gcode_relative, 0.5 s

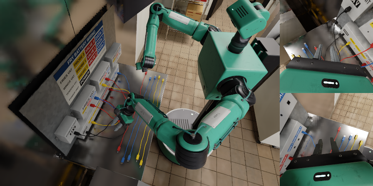R 520 -207 186, 18 -58 -79, -96 -29 -1, 28. L 660 300 213, 52 33 -79, 54 -84 0, 28. Base. Camera 558 693 1043, -3 -61 -79, -100 -2 5

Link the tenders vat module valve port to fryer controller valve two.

T1 G91 G1 X-31.7 Y-56.2 Z-47.4 A-0.4 B0.3 C-13.5 S27.8
T2 G91 G1 X-19.4 Y34.4 Z-65.2 A0.3 B0.0 C19.6 S27.8
